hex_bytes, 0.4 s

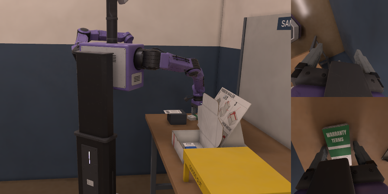R 382 586 1852, 0 100 0, 36 0 -93, 76. L -134 245 2149, 1 96 29, 35 -28 89, 94. Base. Camera 603, 0 24 97, 100 -2 0

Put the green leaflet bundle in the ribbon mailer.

8008008008008008008D1800800800800800800000800800800
